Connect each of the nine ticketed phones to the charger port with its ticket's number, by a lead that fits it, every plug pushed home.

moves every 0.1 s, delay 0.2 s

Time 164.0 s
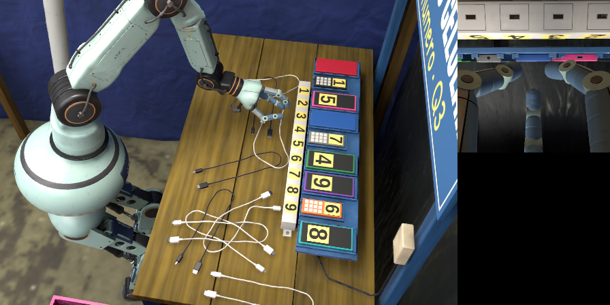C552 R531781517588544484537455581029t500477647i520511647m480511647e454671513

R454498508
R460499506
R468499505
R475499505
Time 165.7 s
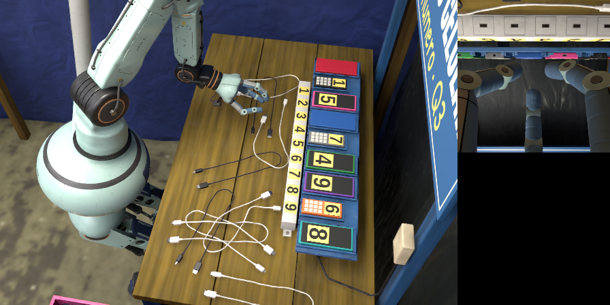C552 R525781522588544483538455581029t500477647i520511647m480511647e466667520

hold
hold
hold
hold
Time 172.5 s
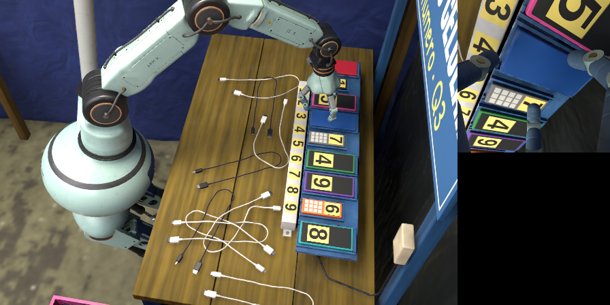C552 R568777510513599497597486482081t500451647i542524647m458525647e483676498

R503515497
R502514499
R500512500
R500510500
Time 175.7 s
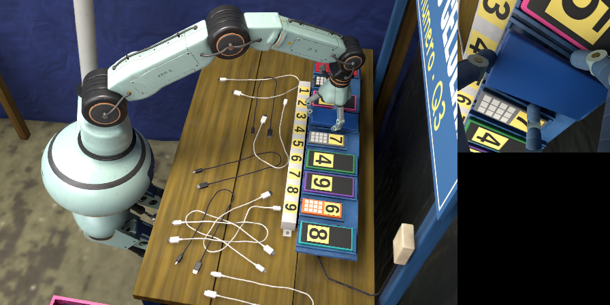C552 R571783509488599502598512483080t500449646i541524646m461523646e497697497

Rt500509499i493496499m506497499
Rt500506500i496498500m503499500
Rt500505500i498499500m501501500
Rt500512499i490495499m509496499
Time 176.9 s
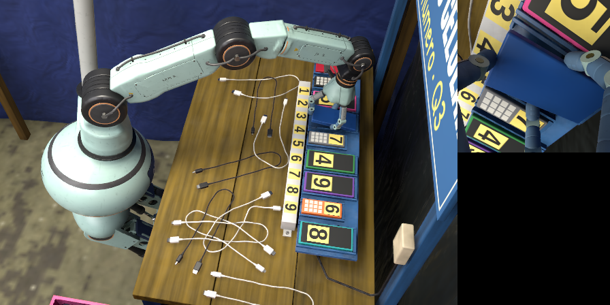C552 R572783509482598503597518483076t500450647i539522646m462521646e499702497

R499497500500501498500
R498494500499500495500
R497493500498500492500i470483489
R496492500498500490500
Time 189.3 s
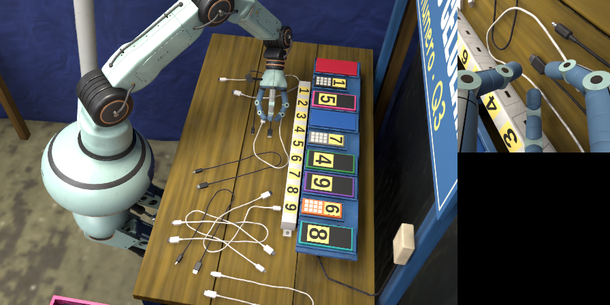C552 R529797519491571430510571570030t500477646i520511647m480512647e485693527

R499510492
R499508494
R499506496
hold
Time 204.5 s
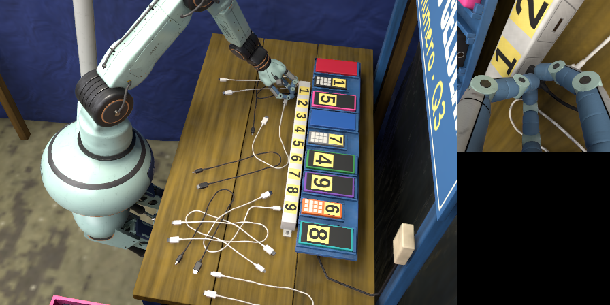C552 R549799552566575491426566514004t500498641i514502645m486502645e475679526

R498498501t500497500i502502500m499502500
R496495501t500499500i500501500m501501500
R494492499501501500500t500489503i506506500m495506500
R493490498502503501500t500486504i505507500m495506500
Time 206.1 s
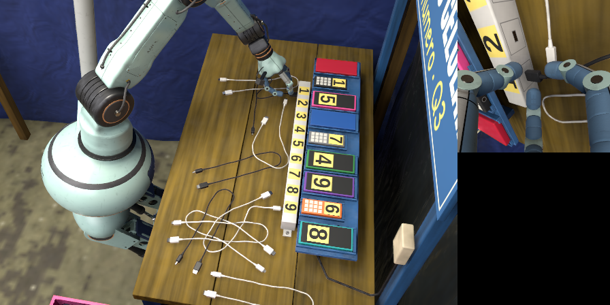C552 R544793549548586482462539584029t500477646i520511647m480511647e472674523

R499498498512524504500
R499499497512524504500
R499499497512523504500
R499499497512523504500
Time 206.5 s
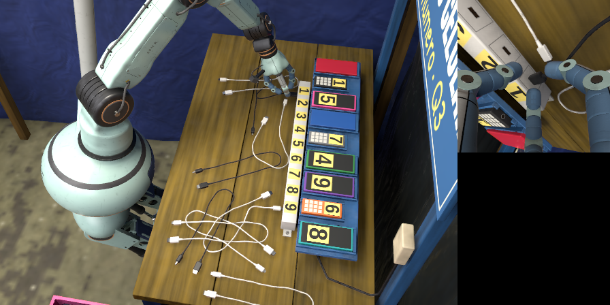C552 R543793548536592484499518598029t500477646i520511647m480511647e473673521

R500499497512523504500
R500499497512523505500
R499499496512523505500
R499499497511524505500
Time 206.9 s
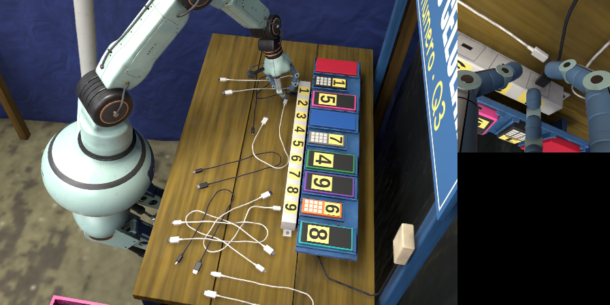C552 R543793547527596490528502596029t500477646i520511647m480511647e474673517

R499499497511524505500
R499499497511523505500
R499499496511524506500
R500499497511523506500
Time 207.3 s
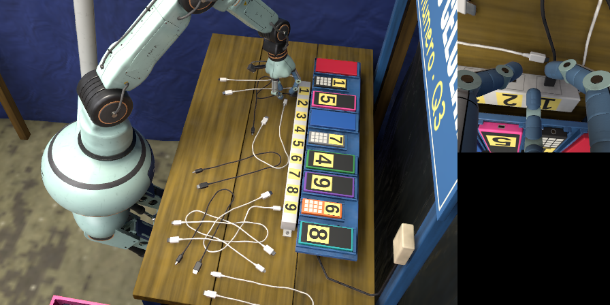C552 R542792546518598499561490579029t500477646i520511647m480511647e475672514

R500499497511524506500
R499500497511524506500
R499500496511523507500
R499500496510523507500
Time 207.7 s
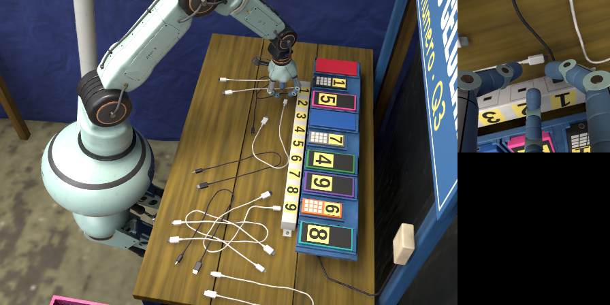C552 R541792545511599510586486550029t500477646i520511647m480511647e476672510

R499500497510523507500
R499500497510523508500
R499499496510523508500
R499500496510524508500
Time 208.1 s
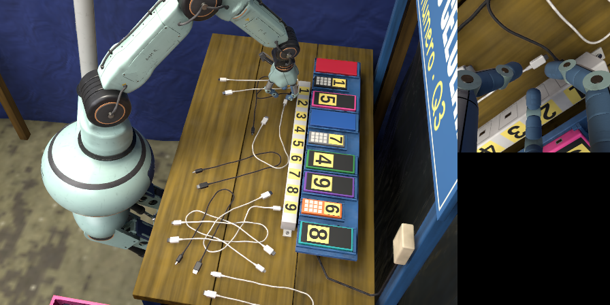C552 R541792543506597523598490514029t500477646i520511647m480511647e478672506

R499500497510524508500
R499500497510523508500
R499500496510523509500
R499500496510524509500
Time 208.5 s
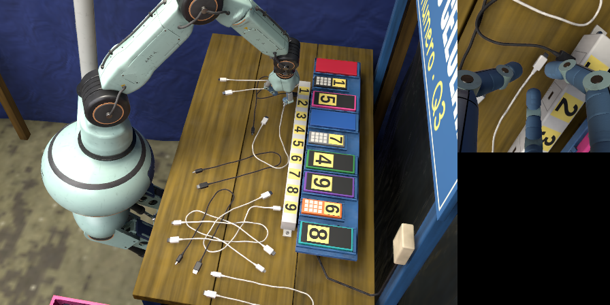C552 R540792542505593536598503478029t500477646i520511647m480511647e478672502

R499500496510523509500
R498500497509523509500
R498501497509523510500
R499501496509523510500
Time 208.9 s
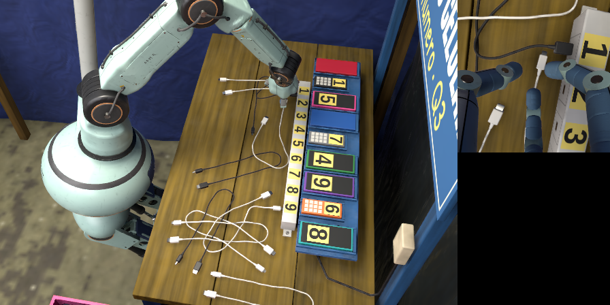C552 R540791541509587548580523444029t500477646i520511647m480511647e479671499

R499500496509522509500
R498500496509523509500
R498501496509523510500
R498501497509523510500
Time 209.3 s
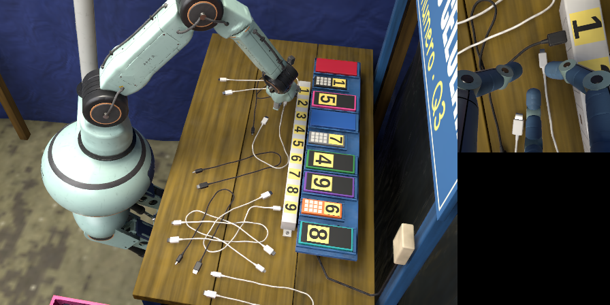C552 R539792539515581556551542425029t500477646i520511647m480511647e479671496

R498501497509523510500
R498500496509523510500
R498501496509523510500
R498501496509523510500
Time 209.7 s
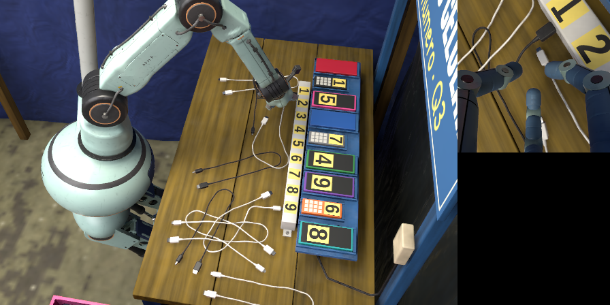C552 R539792538522576561521557420029t500477646i520511647m480511647e479670494

R498502496509523510500
R498502496509522510500
R499502496508520509500
R499503497506517507500
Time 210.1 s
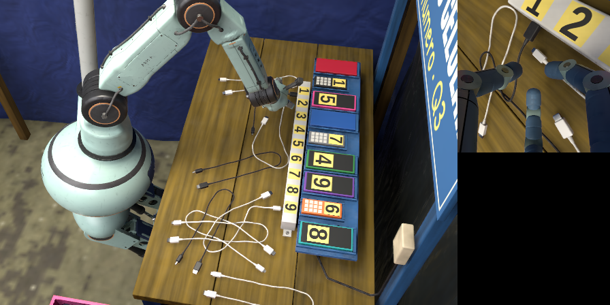C552 R538792536534571561480569431029t500477646i520511647m480511647e478670494

R500506499504512506500
R501508500502507504500
R502506501
hold
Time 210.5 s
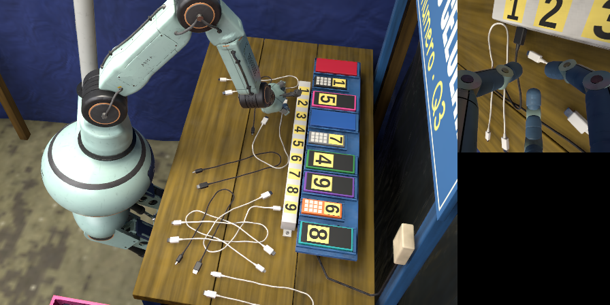C552 R538794536539570560462571441029t500477646i520511647m480511647e479671494

R500500500500500500500
hold
R500500501t500505500i496498500m505497500
R503505504
R506510507t500505500i495498500
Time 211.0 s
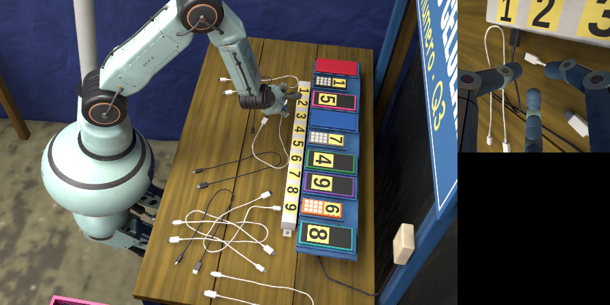C552 R538795536539570559461571441029t500477646i520511647m480511647e480671494

R507513508i497499499m503498499
R506513507t500508497i490494495m511494495
R505512506t500503499i495497498m505497498
R505510506t500508496i490494495m510494494
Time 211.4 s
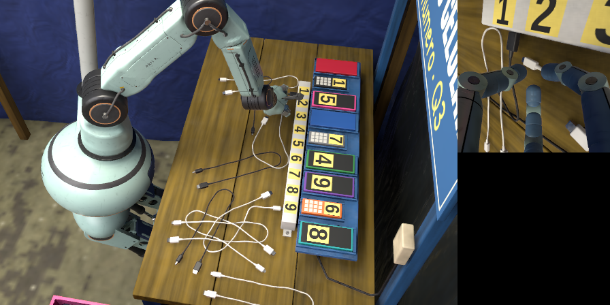C552 R541799539539570559461571441017t500483646i515509646m486508646e484676497

R503507505t500497502i504502503m495503503
R502505504i505503503
Rm493504504
hold
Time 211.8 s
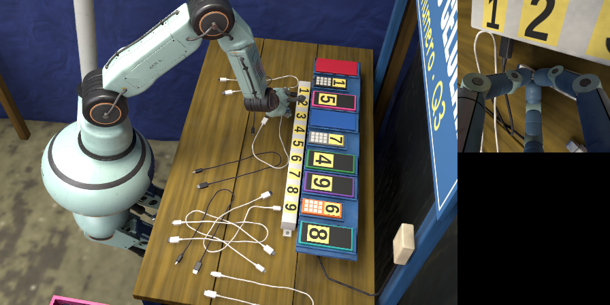C552 R543803541539570559461571441006t500487645i509505644m491505644e486679498

Rm497502501
Ri503502502
Rt500505500i498500501m503499501
Ri497499501
R500501500t500505500i496499501m504499501
Rt500505500i496498500m505498500
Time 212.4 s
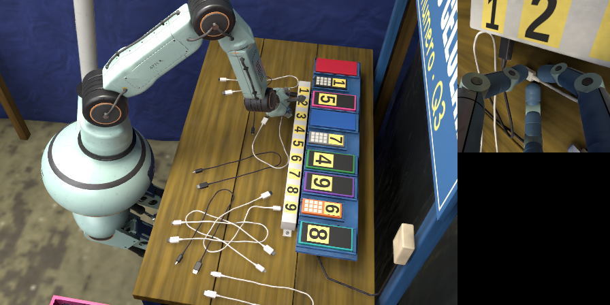C552 R543804541539570559461571441009t500488647i511506646m489505647e486679498

Rt500505500i495498500m505498500
Rt500505500i495498500m506498500
Rt500506500i495498500m501500500
R500501500t500507499i499500499m501501499
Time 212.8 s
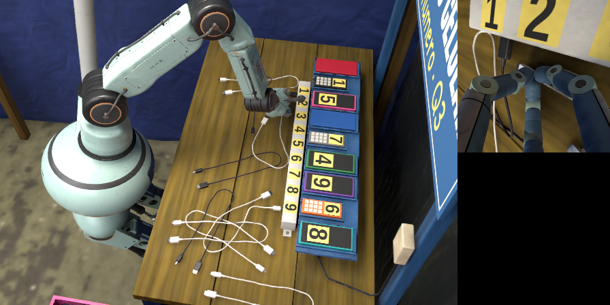C552 R543804541539570559461571441001t500492648i508504647m492503648e486679498

Rt500505498i496499498m505498498
Rt500507496i491496496m510495496
R500502499t500508495i489494494m512494494
hold
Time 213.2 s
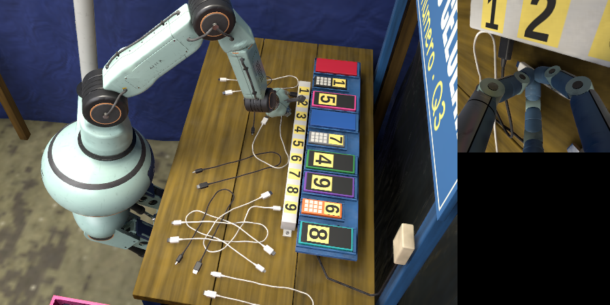C552 R543804541539570559461571441000t500494648i508504648m492503648e486679498

R500501500
R500499500
R499497500
R496497499
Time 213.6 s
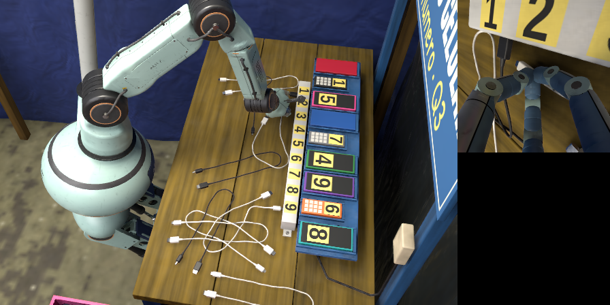C552 R543804541539570559461571441000t500493648i507503648m493503648e486679498

R492498498i489494494m511494494
R489499497t500510495i488494493m512493493
R487500497i487493492m513493492
R488500497t500511494i486492492m515492491
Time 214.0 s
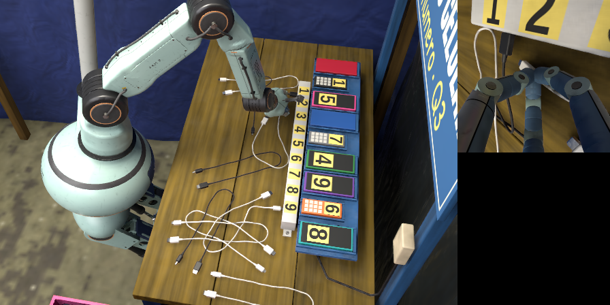C552 R539803540539570559461571441000t500494648i507504648m493503648e485678498

R490500498t500512494i485492491
R494500499t500513493i484491490m517491490
R498500500i484491489m517490488
Rm517490488
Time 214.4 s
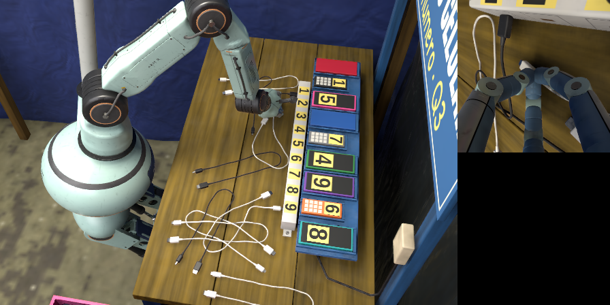C552 R535803539539570559461571441000t500494648i506504648m494503648e484676497

hold
Rm517490489
Rt500509494i488493492m512493491
R500499500t500497497i500500496m500500496
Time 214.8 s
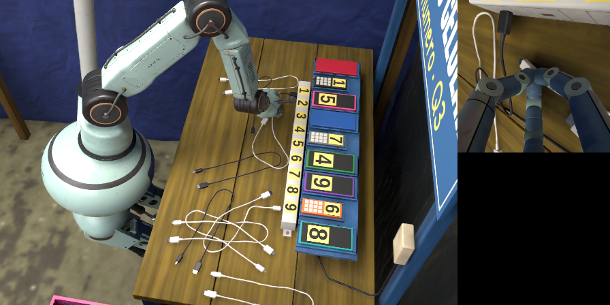C552 R535803539539570559461571441000t500494648i506504647m494504648e484676497

R499497499t500486499i511506499m489506499
R498495497t500484500i514508500m486508500
R498493497500497500500
R499492498500493500500i507504501
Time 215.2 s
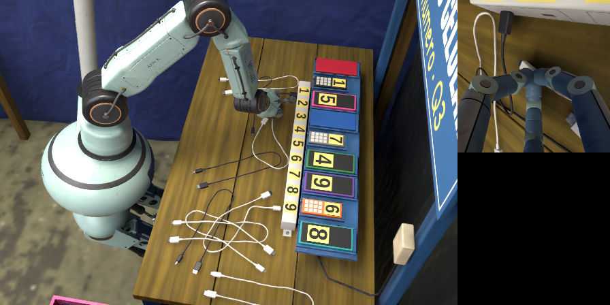C552 R535802539539570559461571441008t500486646i510506645m490506645e483675497

R500492499500490500500
R500491499500488500500
R500492500500489500500
R500494500500492500500
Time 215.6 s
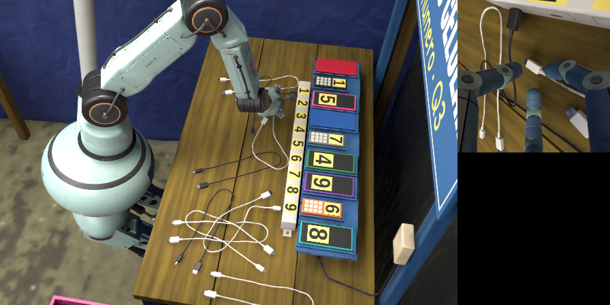C552 R534798538531570564470571436029t500477647i519511647m480512647e482674494

R500496500500495501500
hold
hold
R502504503501498500500t500502500i498499500m502499500
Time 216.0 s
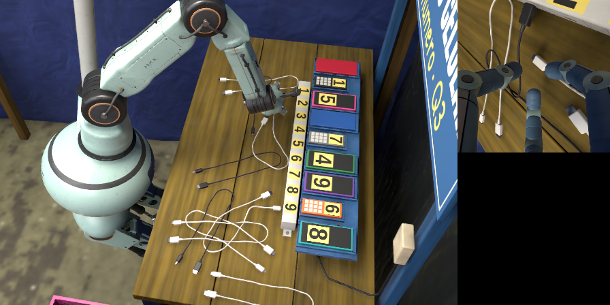C552 R534796538525571566474571434030t500477647i520512647m480512647e482673493

R505509506501495500500t500503499i496498499m504497499
R506511506500494500500t500501500i500499500m501499500
R505511506500495500500t500501500i500499500m501500500
R503510506
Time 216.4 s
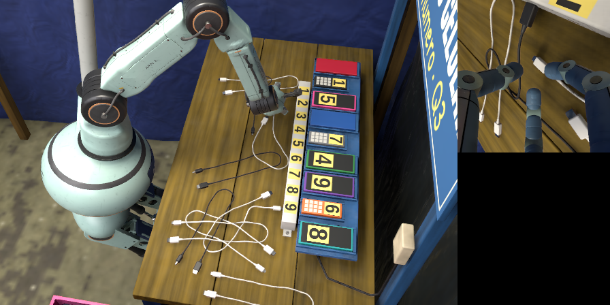C552 R536799540521570568478571433025t500479646i517510646m482510646e485677494

R503508505
R502506504
R501504503
hold
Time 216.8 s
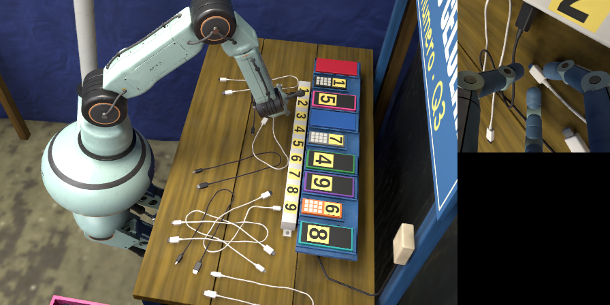C552 R537803542519570568480571433025t500480646i518510646m482511647e487681495

Ri500501500
hold
Ri500502501m499501501
Rt500505500i496499501m503498501
R500502500m504498500
R500503501t500505500i495499500m505498500
R500503501t500505500i495498500m505498500
